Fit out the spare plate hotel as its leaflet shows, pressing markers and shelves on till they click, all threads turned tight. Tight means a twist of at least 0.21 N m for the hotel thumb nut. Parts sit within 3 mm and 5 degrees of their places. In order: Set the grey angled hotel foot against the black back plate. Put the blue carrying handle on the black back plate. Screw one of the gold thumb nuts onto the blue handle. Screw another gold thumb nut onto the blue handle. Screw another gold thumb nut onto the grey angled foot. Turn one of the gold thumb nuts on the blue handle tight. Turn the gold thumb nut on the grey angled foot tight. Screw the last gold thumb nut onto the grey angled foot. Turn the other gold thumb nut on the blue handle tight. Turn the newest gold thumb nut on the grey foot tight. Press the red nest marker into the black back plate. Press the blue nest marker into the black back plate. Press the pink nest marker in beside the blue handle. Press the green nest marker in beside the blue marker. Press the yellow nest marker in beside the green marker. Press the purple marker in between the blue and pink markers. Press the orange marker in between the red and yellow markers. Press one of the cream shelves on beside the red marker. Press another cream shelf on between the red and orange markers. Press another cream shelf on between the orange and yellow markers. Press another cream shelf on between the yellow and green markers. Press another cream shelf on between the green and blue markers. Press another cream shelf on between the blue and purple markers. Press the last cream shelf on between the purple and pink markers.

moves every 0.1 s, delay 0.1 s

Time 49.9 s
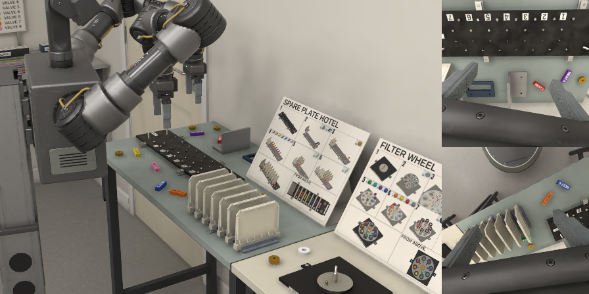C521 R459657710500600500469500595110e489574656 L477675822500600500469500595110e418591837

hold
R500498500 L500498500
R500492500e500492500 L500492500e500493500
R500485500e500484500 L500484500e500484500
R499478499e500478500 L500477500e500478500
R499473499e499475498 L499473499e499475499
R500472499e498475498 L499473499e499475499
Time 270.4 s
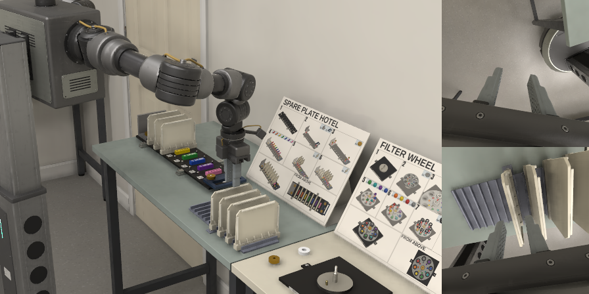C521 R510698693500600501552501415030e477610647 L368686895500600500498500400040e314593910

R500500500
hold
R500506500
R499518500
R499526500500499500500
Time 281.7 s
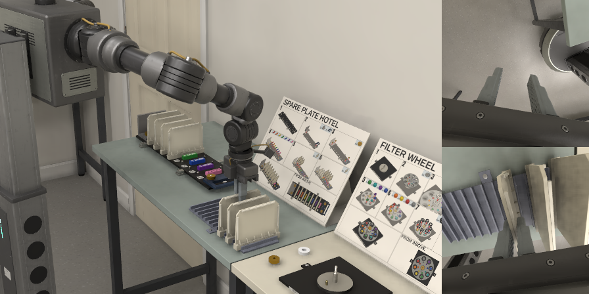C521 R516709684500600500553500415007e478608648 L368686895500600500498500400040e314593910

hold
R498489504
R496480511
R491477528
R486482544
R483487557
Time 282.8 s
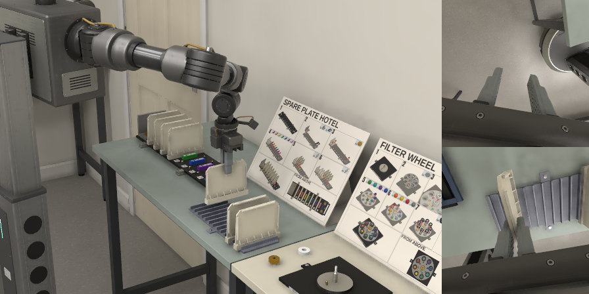C521 R504699721500600500553500415007e497606669 L368686895500600500498500400040e315593910

R480495562e531494559
R481494562e527495565
R481494562e524495565
R481494561501500500500e517495569
R481495562e513494569
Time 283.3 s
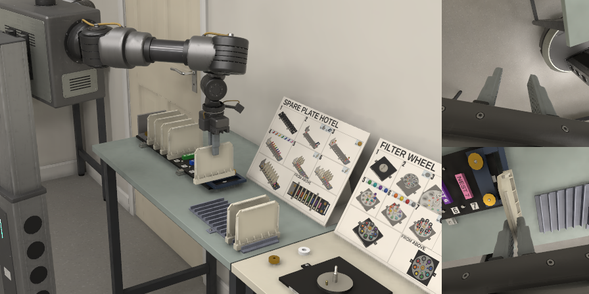C521 R495697749500600500553500415007e508604695 L368686895500600500498500400040e314593910

R480495561
R480495562e502489571
R480495562e496487571
R482495562e492490566
R481497561e488498562
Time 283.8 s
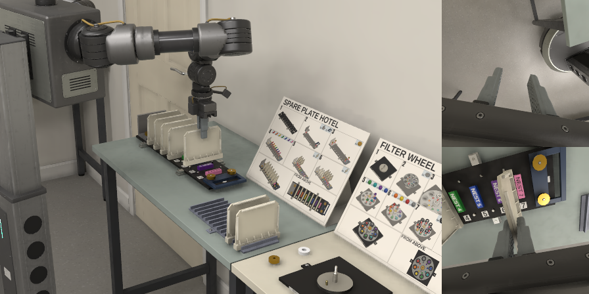C521 R484694783500600500553500415007e509599738 L368686895500600500498500400040e314593910

R482505557e485504558
R484514550e485511550
R490520531e490515531
R496522514501500500500e496516515
R500518502
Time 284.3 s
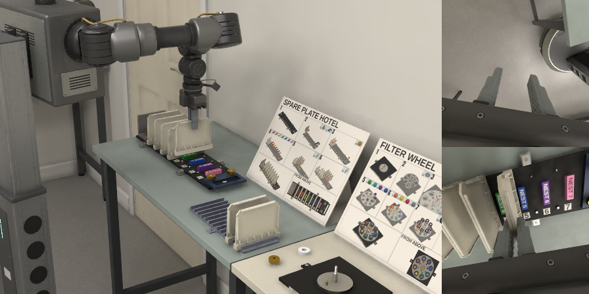C521 R476700806500600500553500415007e503604759 L368686895500600500498500400040e314593910

R501509500
R501504499
hold
hold
hold
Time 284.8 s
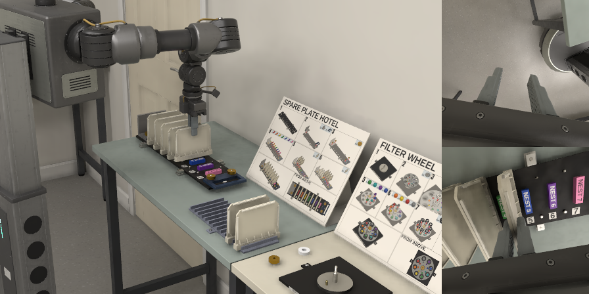C521 R476704807500600501552501415007e503606759 L368686895500600500498500400040e314593910

hold
R500499499
hold
hold
R500501500501500501500
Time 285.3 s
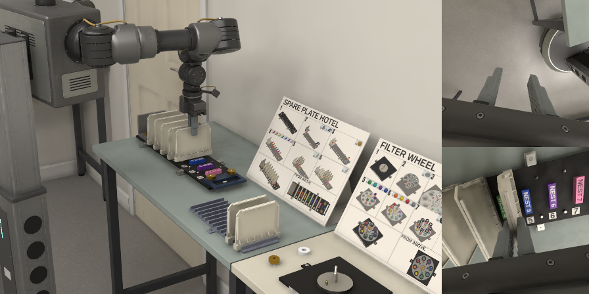C521 R476703807500600501553501415007e503606759 L368686895500600500498500400040e314593910

R500503499502500501500
R500506499
R500509499
R500512500
R499513500
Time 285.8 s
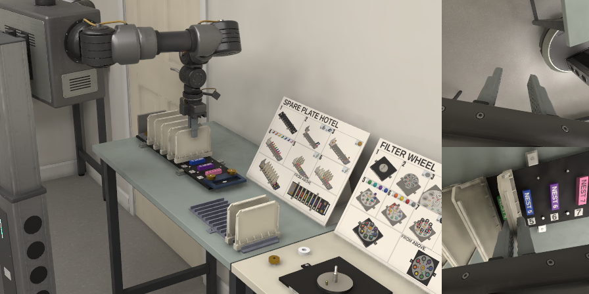C521 R476706806499600503553503415007e503609758 L368686895500600500498500400040e314593910

R500514499
R501515499
R501515498
R500511498
R500506498
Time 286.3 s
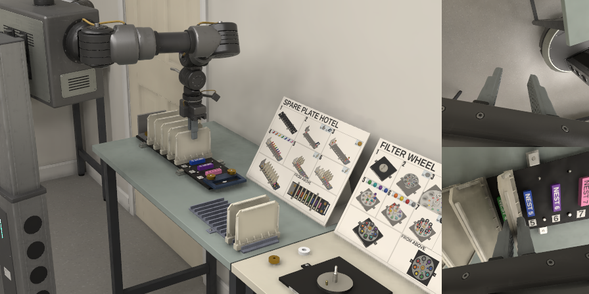C521 R476707807499600503552503415007e503609758 L367686895500600500498500400040e314593910

R500502499
R500499499
R500497499
hold
hold
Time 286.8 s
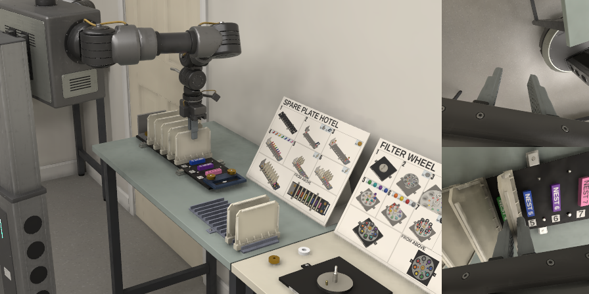C521 R476707807499600503552503415007e503609758 L368686895500600500498500400040e314593910

hold
R500499499
R500501499499500501523
hold
hold
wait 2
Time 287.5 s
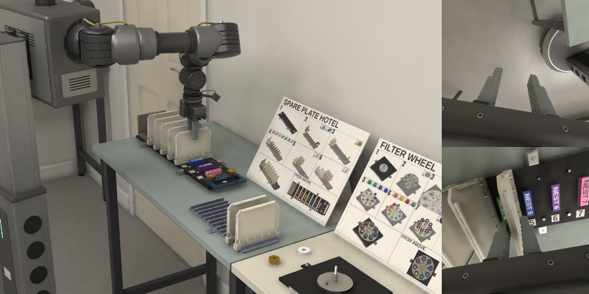C521 R476707806499600502552503415024e503609758 L368686895500600500498500400040e314593910

hold
R499498500
R499487500
R500474499
R502458495
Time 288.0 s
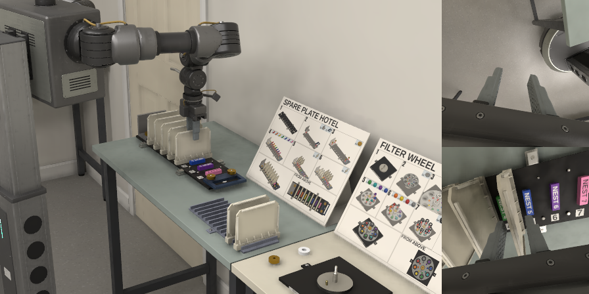C521 R476705806499600502552503415030e503608758 L368686895500600500498500400040e314593910

R504450487e505462483
R509455470e509465467
R515469453e512474451
R519488441e513491440
R521500437
